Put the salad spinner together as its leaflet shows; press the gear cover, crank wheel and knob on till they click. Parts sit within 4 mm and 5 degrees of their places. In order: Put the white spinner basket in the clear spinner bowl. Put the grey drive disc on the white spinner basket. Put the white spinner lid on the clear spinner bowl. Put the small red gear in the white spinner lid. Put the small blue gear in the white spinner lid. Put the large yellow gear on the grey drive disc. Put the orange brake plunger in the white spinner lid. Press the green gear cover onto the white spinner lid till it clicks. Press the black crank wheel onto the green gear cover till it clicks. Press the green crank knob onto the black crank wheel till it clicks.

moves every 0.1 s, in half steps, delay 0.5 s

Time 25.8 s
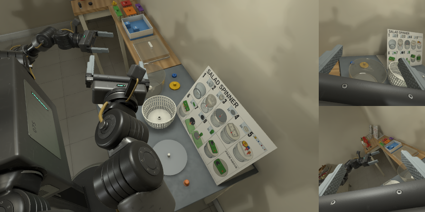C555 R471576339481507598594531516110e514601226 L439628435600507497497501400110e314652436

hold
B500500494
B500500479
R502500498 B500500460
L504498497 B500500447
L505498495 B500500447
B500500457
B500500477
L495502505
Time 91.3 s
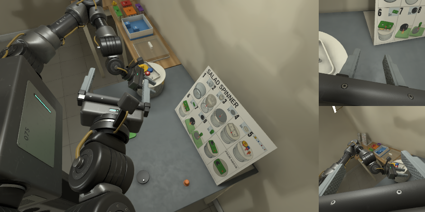C555 R475574323498507600595531500110e499599203 L492666391576565494492500400045e422595454

L538528383497540496500
L540528382497540496500e555542438
L539528384497538496500e555536436
L539528384497538496500e557530426
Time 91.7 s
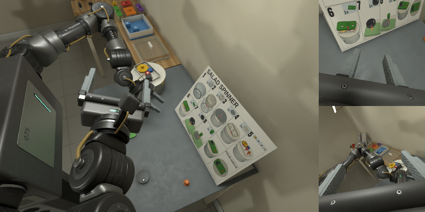C555 R475574323498507600595531500110e499599203 L500671367573563474466500406045e434605447

L537530385497538496500
L537530385497540496500
L537530387497538496500
L537530387497538496500
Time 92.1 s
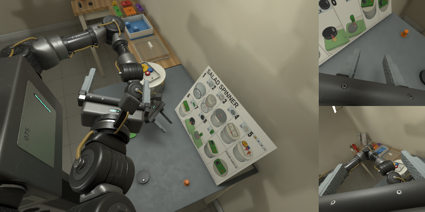C555 R475574323498507600595531500110e499598203 L508676343564562454442500419045e445614437

L534528392496536499500
L530526401496534499500
L523520430498524498500
L515512460500514498500
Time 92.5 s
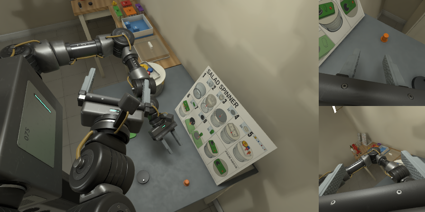C555 R475574323498507600595531500110e499598203 L515682319551560438422500437045e456620421

hold
L502500498
hold
L500500500
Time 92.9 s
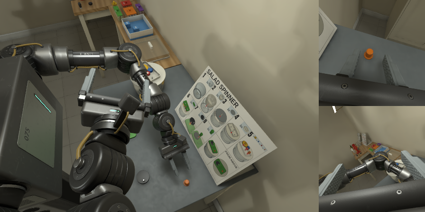C555 R475574323498507600595531500110e499598203 L521688298535557426410499457045e464625402

hold
L505512493500500500490
L513530483
L516542477
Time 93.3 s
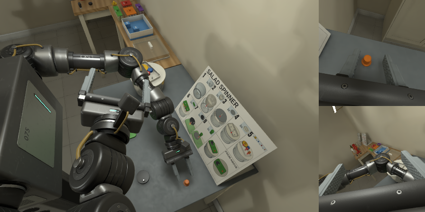C555 R475574323498507600595531500110e499599203 L522689295532557425408500461045e466626395

L511544484
L505534493
hold
hold
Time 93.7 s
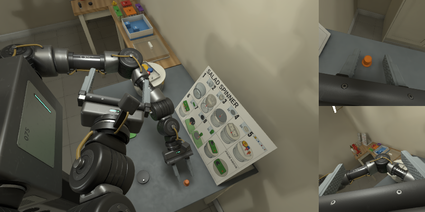C555 R475574323498507600595531500110e499599203 L523690294532557425408500461045e466627395

hold
L500500500500500500464
hold
hold
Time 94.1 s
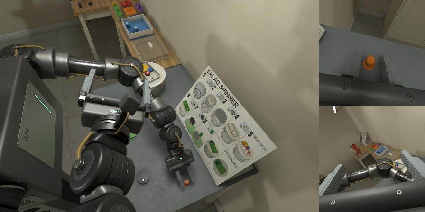C555 R476574322498507600595531500110e499599203 L525698291532557424408500461035e465632389

hold
hold
hold
hold
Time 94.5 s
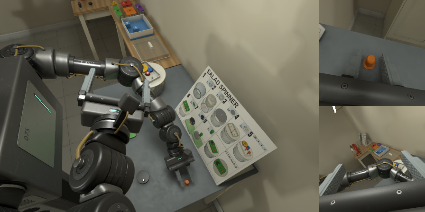C555 R475574323498507600595531500110e499599203 L525698291532557424408500461034e465632388

hold
L494482522500498500500
L486464545500494500500
L480452575500490500500e487462588
L473454591500488500500e478462598
L471454601500488500500e469462604
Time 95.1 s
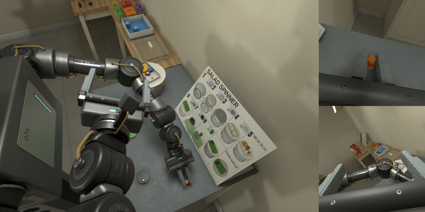C555 R475574323498507600595531500110e499599203 L525698291532557424408500461016e465633388

L469456604500488500500e461466603
L469460602500488500500e454468599
L469462604498486500500e449468593
L470462606498486500500e442470591
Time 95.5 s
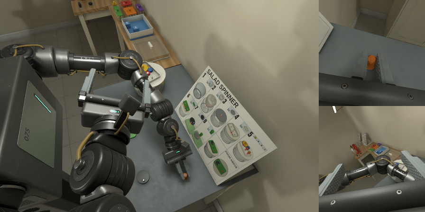C555 R475574322498507600595531500110e499599203 L523693299535557426410500457016e464628398

L470464606500486500500
L470466606500486502500
L470466606500486502500
L470468606500486500500
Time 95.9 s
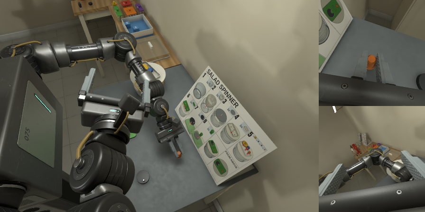C555 R475574323498507600595531500110e499599203 L517684320542557430414501449016e457621419

L468470606500486500500
L468470608500486500500e415472564
L468470608500486500500e415468555
L468472608500486500500
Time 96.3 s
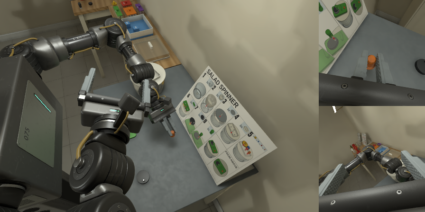C555 R475574323498507600595531500110e499599203 L511676341549557434420500441016e444615437

L468474608500486500500
L470478608500486500500
L468480608500486500500
L468482610500486500500
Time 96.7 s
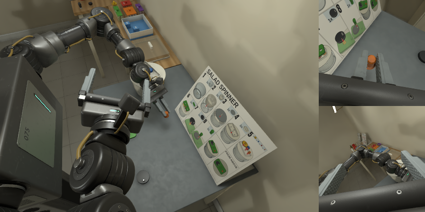C555 R475574323498507600595531500110e499599203 L505670362555557439426500433016e428610451

L468486610500486500500e410486522
L468494608500486502500
L471502601500486502500
L478508576500490500500
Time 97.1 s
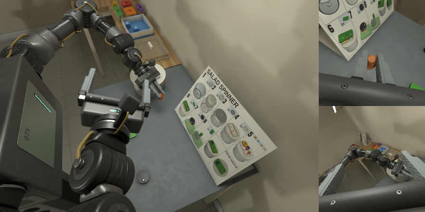C555 R475574323498507600595531500110e499599203 L498665384561557445433500426016e409606461

L487510547500494500500
L494508524500496500500
L498504511
hold
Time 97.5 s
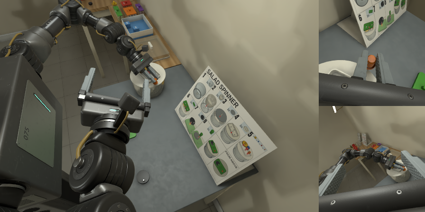C555 R475574323498507600595531500110e499598203 L492662407566557451441500420016e391604465

hold
hold
L500506500
L498514500
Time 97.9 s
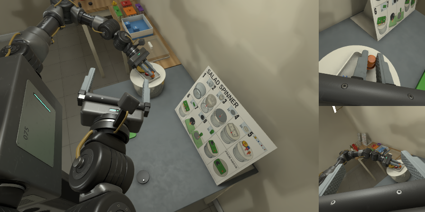C555 R475574323498507600595531500110e499598203 L489664418568557455445500416016e383605466

L498518500
L500518500
L500518500
L500518500
L500512500
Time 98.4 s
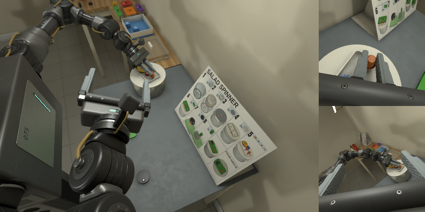C555 R475574323498507600595531500110e499598203 L489664418569557455445500416016e383605466

L500504500
hold
hold
L500502500500500500510
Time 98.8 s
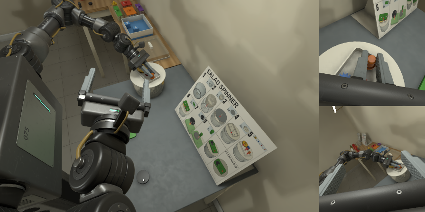C555 R475574323498507600595531500110e499598203 L488668418568557455445500416016e384606466

L500502500500500500508
hold
L500500500
hold
hold
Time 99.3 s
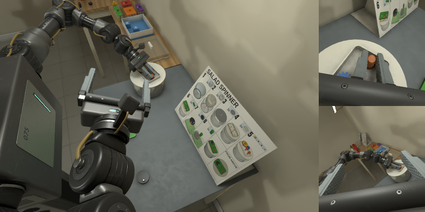C555 R475574323498507600595531500110e499598203 L488669418569557455445500416016e384607466

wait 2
L500468498
L494442491502502500500
L472444461502512502500
L447470425503524504540
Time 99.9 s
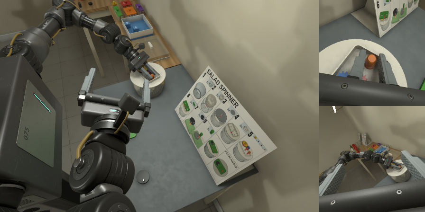C555 R475574323498507600595531500110e499598203 L488669418569557455445500416024e384607466

L431500406501532504540
L428522402502534502540e500502502
L428542402503534504540e514506499
L431548406502532502540e524510499
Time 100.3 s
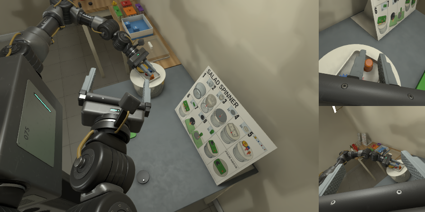C555 R475574323498507600595531500110e499598203 L488662417568557455444501417024e382605466

L431556407501532504540e530516498
L431560409503532504533e536522497
L435564415502530502500
L438570420502528502500
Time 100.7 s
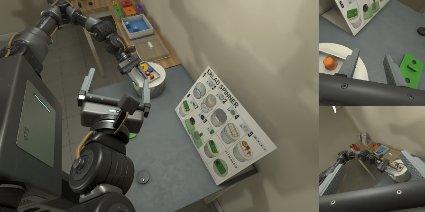C555 R475574323498507600595531500110e499599203 L474663399556560443428501430056e380604466

L443578428502526502500
L451576438502522502500
L468558459500514502500
L484536479
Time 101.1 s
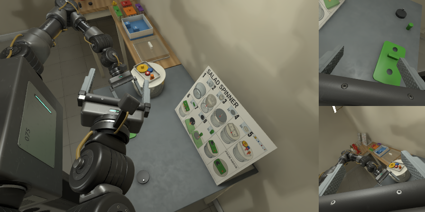C555 R475574323498507600595531500110e499599203 L460674381542562433415500447110e386607466

L495516495500502500500
hold
hold
hold
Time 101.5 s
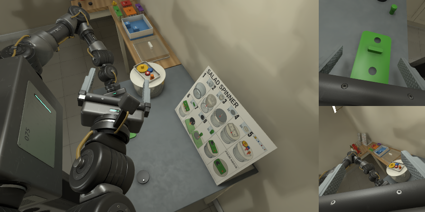C555 R475574323498507600595531500110e499599203 L450689367529563428407500462110e396616464

L505508485
L511518473
L513528471
L509530482e528520486
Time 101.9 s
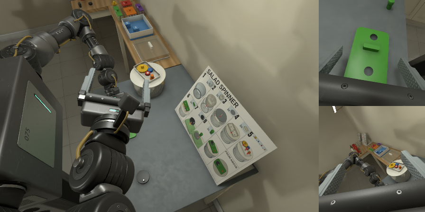C555 R475574323498507600595531500110e499599203 L448693366528563428407500464110e398620463

L504532491
L500528498
L498518500
hold
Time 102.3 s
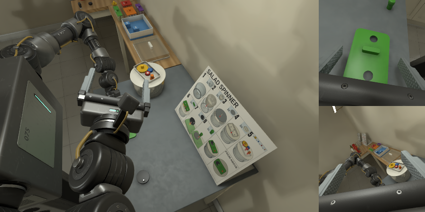C555 R475574323498507600595531500110e499599203 L450695362528563428407500464110e401621461

hold
L500500500500500500460
L500500500500500500460
L500500500500500500460
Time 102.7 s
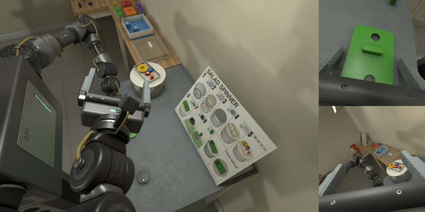C555 R475574323498507600595531500110e499599203 L451701361528563428407500464110e405625459

L500500500500500500460
L500500500500500500490
L500500500500500500490
L500500500500500500490
hold
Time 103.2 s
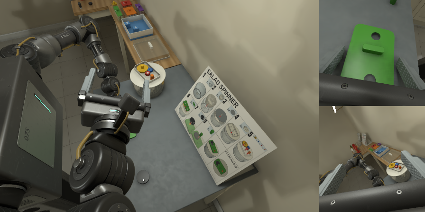C555 R475574323498507600595531500110e499599203 L451701361528563428407500464096e405626459

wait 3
L501472504500498500500
L504440511
L512414528500496500500
L519406543500496500500
L526406560500494500500
L530414572500492500500e448434516
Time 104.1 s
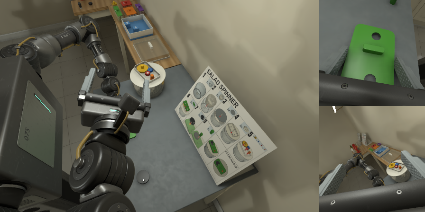C555 R475574323498507600595531500110e499599203 L451701361528563428407500464091e405626459

L534424581500492500500
L537432586500490500500
L540442592500490500500
L543450596500490500500
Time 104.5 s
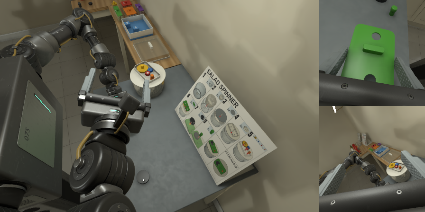C555 R475574323498507600595531500110e499599203 L453687366530563428408500461091e399616463

L544458601500490500500
L545468603500488500500
L545480607500488500500
L547490607500488500500
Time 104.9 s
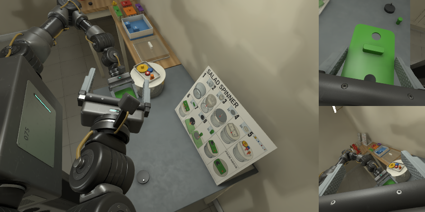C555 R475574323498507600595531500110e499599203 L459671382534563430410500456091e388605466

L547500607500488500500
L543510597502488500500
L531512575502490500500e516492497
L520510549e513496502
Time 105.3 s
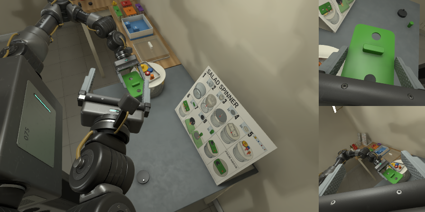C555 R475574323498507600595531500110e499599203 L468662401539563433414500450091e381602466

L511506524500496500500e508500498
L504504509e502502502
L503500504
hold
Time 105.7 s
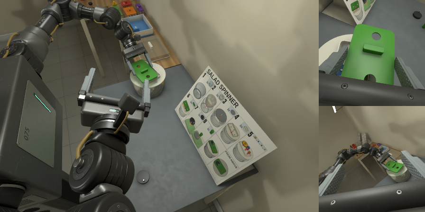C555 R475574323498507600595531500110e499598203 L477661422544563436418500443091e383601466

hold
hold
L498508498
L498516498
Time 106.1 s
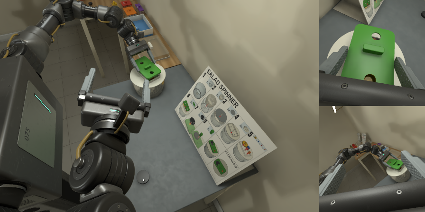C555 R475574323498507600595531500110e499599203 L480663429546563438420500440091e385601466

L498522498
L500522500
L500524500
L500522500
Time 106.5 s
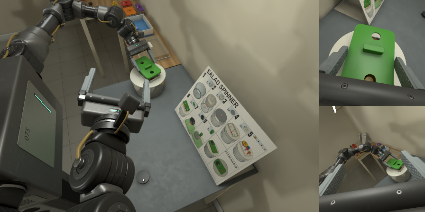C555 R475574323498507600595531500110e499599203 L480663430546563438420500440091e385601466

hold
L500504500
hold
hold
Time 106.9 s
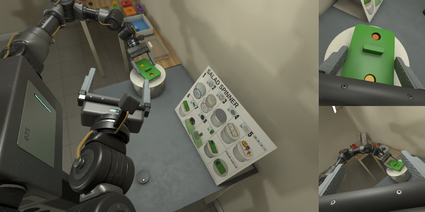C555 R475574323498507600595531500110e499599203 L480667429546563438420500440091e385602466

L502508498
L501514496
L501522496
L503528493
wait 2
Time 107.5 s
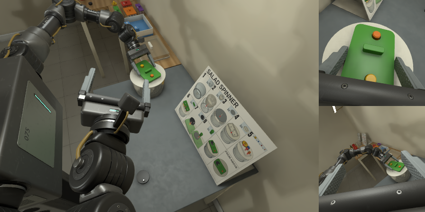C555 R475574323498507600595531500110e499599203 L480670429546563438420500440091e386603466

hold
L500518498
L498508500
L496500503
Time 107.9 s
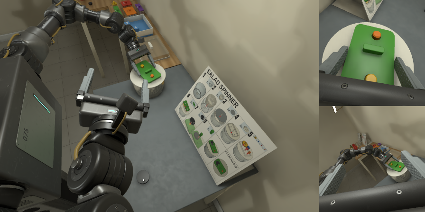C555 R475574322498507600595531500110e499599203 L480670429547562437420500440091e386604466

L496494503
L498492502
hold
hold
hold
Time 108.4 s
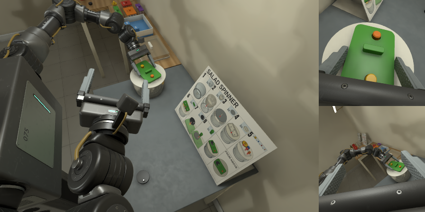C555 R475574322498507600595531500110e499599203 L480670429547562437420500440091e386604466

hold
L498502500
L498504498500500498515
L500504498
